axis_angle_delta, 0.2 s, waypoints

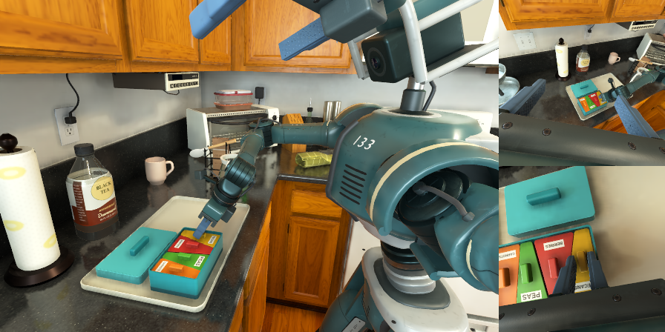R 471 -47 985, 52 -5 -85, -9 -100 0, 19. L 302 277 1428, 75 -52 -41, -61 -79 -11, 110. Base. Camera 265 574 1398, 12 -94 -33, -99 -13 2

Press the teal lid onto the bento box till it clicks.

right position: 0.3 0.0 2.3; rotation: 0.01 -0.01 1.00 4.1
left position: 0.0 0.0 0.0
